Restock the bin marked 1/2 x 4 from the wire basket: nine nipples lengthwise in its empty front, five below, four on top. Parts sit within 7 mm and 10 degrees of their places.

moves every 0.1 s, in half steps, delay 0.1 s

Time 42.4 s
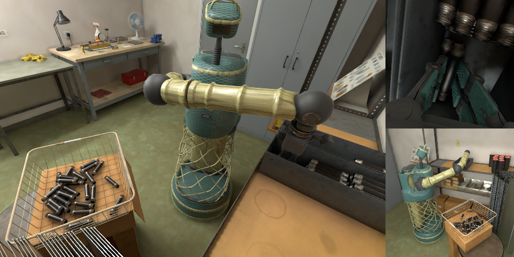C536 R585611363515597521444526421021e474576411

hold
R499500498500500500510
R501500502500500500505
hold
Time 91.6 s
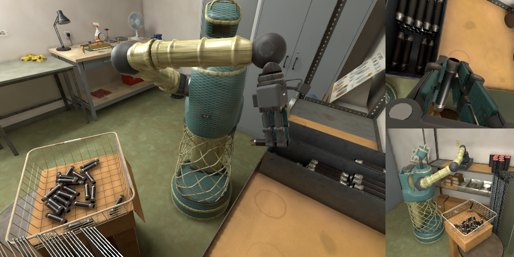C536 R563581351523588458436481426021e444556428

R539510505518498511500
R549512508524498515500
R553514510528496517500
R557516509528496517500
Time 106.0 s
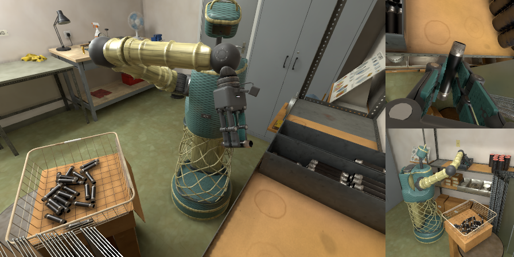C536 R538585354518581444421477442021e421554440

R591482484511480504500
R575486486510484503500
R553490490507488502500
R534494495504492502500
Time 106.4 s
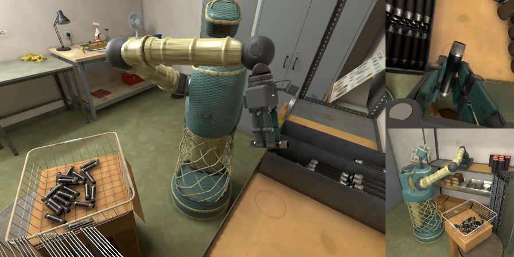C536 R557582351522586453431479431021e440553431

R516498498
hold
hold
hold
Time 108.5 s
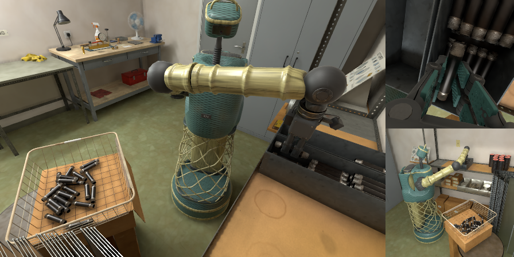C536 R585598363513597518443522421021e477567414

R501530504
R498522501e492518493
R500518500500500500510
R500512500500500500504
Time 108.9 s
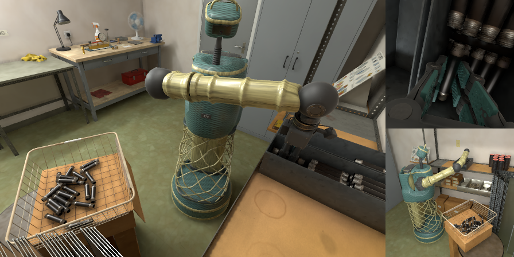C536 R586607365514597521444525421021e475572413

hold
R501500502
hold
hold
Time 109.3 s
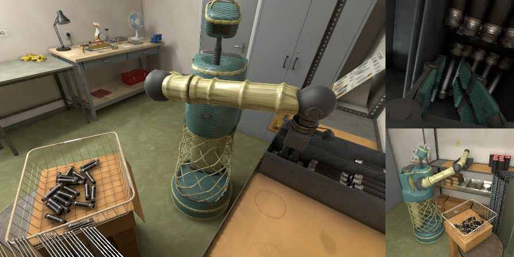C536 R586609365514597521444525421025e475573412

hold
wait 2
R499484498
R496464495
R493440490494500502500
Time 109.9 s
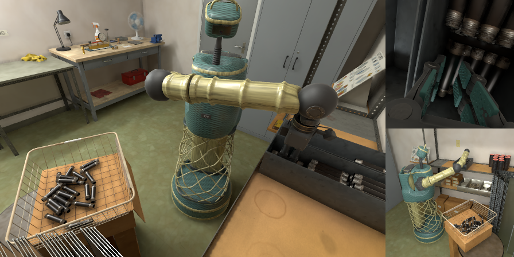C536 R586606364514597521444526421025e475573412

R488424487488500504500
R475418487480502503500
R459422489470504500500
R445438494466506495500
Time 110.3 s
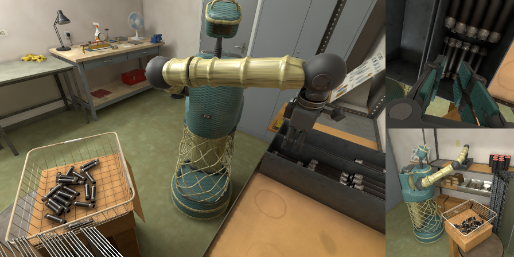C536 R583592361513598512443517420025e476563416

R439456499466508491500
R437476503467514490500
R436490508469518489540
R432502514472522489540
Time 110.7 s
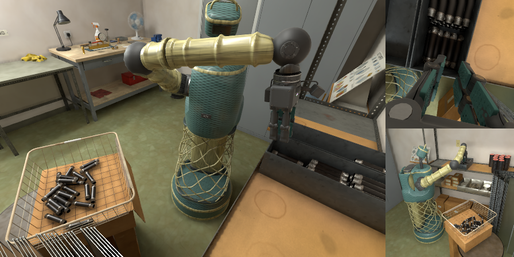C536 R570582361518597486438500422025e456554424

R427510516474524489540
R424516515476526488500e400500546
R422518517478528487500
R417520520480530487500
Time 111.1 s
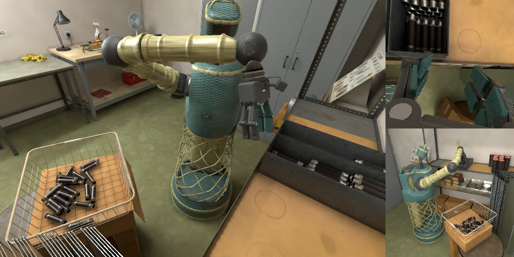C536 R554584364521590462424490435066e433552435

R413522521482530489500
R409526522484532489500
R404530523486534488500e418514557
R403534524490534487500e421520555
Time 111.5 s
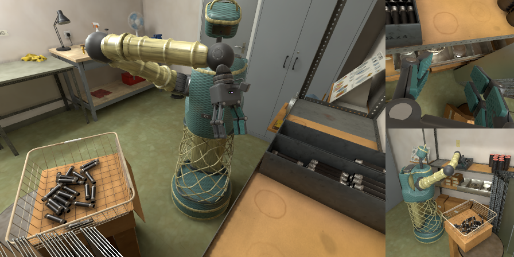C536 R532590369518580443409491459066e414552448

R400536524494532489500e427522556
R398538525498532491500e431524555
R401540525500532490500
R401540525502532489500
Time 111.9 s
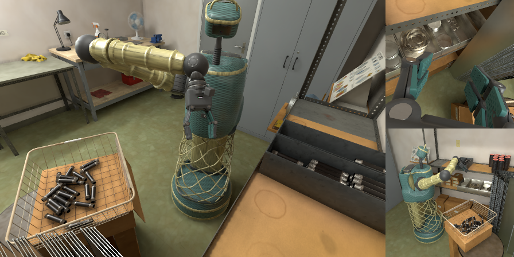C536 R510598374510576436401498483066e396557460

R401542525504532489500
R401542525503532490500e444536555
R401542525503532490500e445540557
R401542525503532490500e448538560
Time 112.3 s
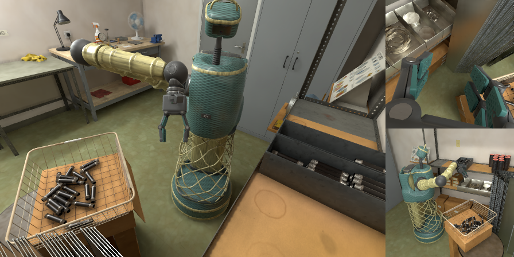C536 R488607380501576435401508507066e383564473

R401540525503532490500e450540560
R401540525500532490500e453544564
R401542525500532490500e456546564
R401542525500532490500e460546566
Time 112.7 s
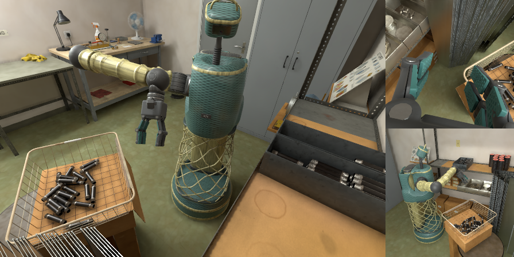C536 R468615385493577436405515528066e371574487

R401542525498532491500e462546569
R403540524498532491500e465550567
R403540524498532491500
R401542525498532491500
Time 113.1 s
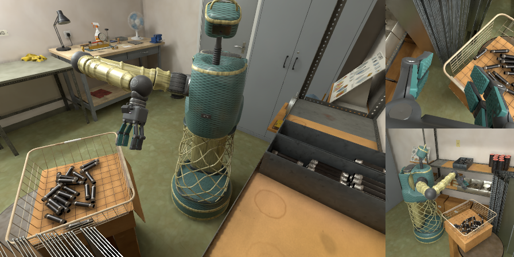C536 R443626391483577439418524552066e362585503

R401542525497532492500
R401540525497534492500
R401540525498534494500
R401542525500534493500
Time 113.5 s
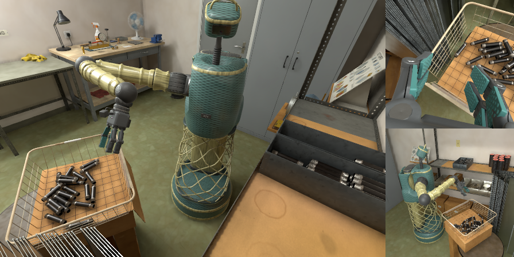C536 R421635396474577442435530570066e357595518

R402542527501534494500
R404544526502534496500
R404544526502534496500
R402544527502534496500
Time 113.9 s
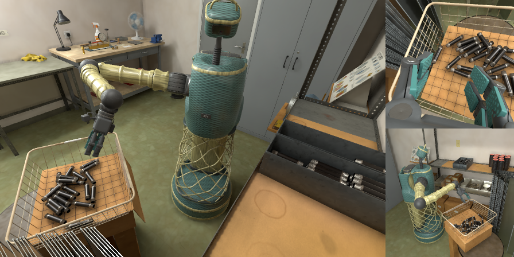C536 R399645402464579451457533584066e355603531

R402542527503536498500
R405544527506536498500
R407542526506536498500
R418538525507532500500e498516511
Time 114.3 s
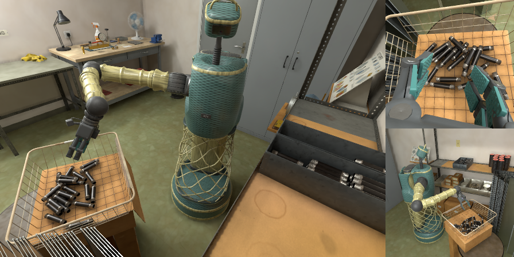C536 R379654407456581462479532592066e354609538

R433532521506526501500e500516503
R452522514504518499500
R470512507503512500500
R485506504501506502500
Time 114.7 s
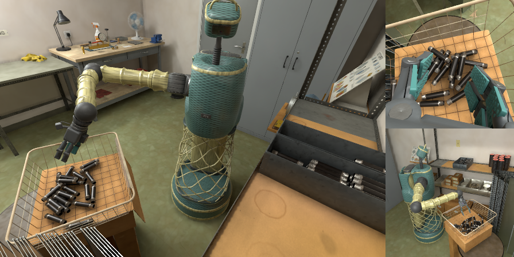C536 R363661412451583475499528596066e354612541

hold
hold
hold
hold
R502502496505500496464
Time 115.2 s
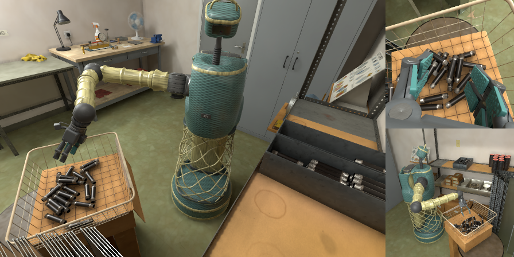C536 R362662412450583476500528596066e354612541

R501508494508502494500
R500516490512502489500
R498522487518500484500
R496526485523500480500
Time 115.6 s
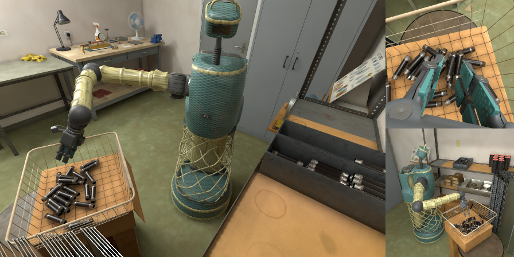C536 R361665410455588483503520598030e354611537

R497530482523500477500
R497532480525500476500
R497532482525500476500
R497534482525500476500
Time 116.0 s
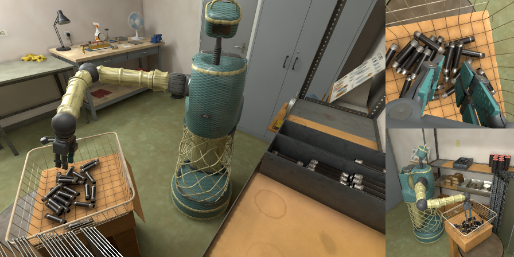C536 R360672406471596500505501600030e354608526

R497536482525502476500
R499540483525502476500
R499548486524500479500
R500560490523500480500
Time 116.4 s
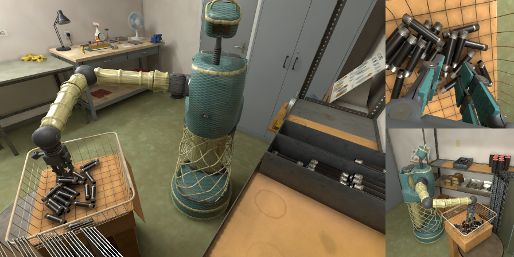C536 R359681403489598519504481598030e356606512

R500568497519500483500
R500564507512500489500e503528475
R501552512504500495500
R501536514
